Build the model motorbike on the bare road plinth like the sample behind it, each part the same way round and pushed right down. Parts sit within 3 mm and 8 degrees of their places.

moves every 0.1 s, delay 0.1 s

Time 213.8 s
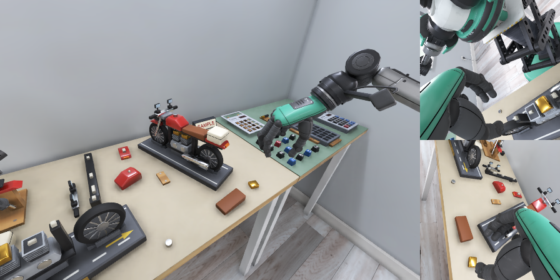C533 R543571337498600499400498493044t515517624i523576626m506576625r490541565l479539559e611537272 L431546286519595524420501559037t514480624i524427625m506427625r490460566l479460559e376534223

R491547519500482501500r500499501e479510524 L498475500495472503500l500501500
R492543518500485501500 L495478500495471503500
R493538516501488500500 L493480500495472502500
R495531513501491500500 L490482501494472501500
R496522509501494500500 L487485501494471501500
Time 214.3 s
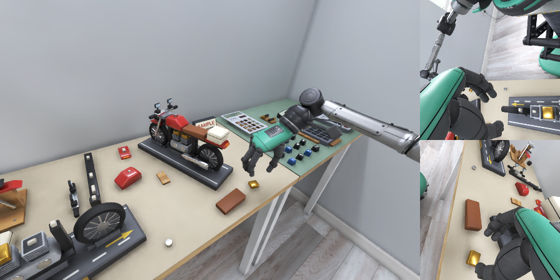C533 R540590345497600498404497471044t515517624i523576626m506576625r490540566l479539559e600543283 L428535286505598521401501515037t514480624i524427625m506427625r490460566l479461559e375530217

R498512505500497500500 L484488501494471500500e497494484
L483491501494472500500
L481494501494472499500
L479498501494472499500
L477499502495472498500
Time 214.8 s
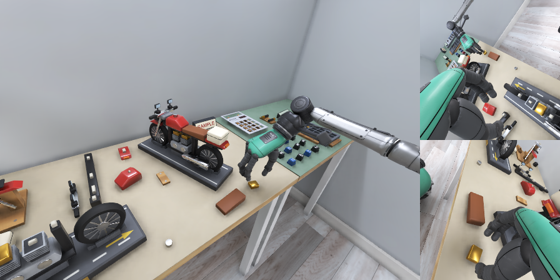C533 R539593347497600498405497468044t515517624i523576626m506576625r490540566l479539559e598544285 L417531286497600509407501462037t514480624i524427625m506427625r490460566l479461559e374529210

L477500502495472498500
L478501501495475498500
L479502501496479498500
L483505501498485498500
L487507501499490499500
